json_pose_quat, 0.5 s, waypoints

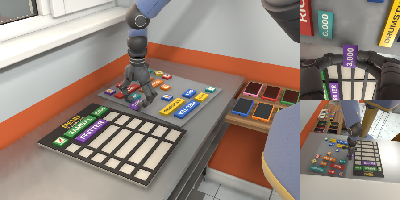R 230 -853 51, 3 -1 -100, -66 75 -2, 32, tips 0 -28 159, 15 26 160, -15 26 160. Base. Camera 494 177 661, -26 -83 -49, -95 30 0
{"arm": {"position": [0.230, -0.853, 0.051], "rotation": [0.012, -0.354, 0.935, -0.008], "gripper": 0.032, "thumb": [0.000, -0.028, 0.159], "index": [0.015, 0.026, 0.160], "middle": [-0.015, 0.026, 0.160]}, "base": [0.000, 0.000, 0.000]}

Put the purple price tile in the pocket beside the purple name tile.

{"arm": {"position": [0.335, -0.842, 0.050], "rotation": [0.022, -0.378, 0.925, -0.017], "gripper": 0.017, "thumb": [0.000, -0.022, 0.157], "index": [0.015, 0.022, 0.158], "middle": [-0.015, 0.021, 0.159]}}
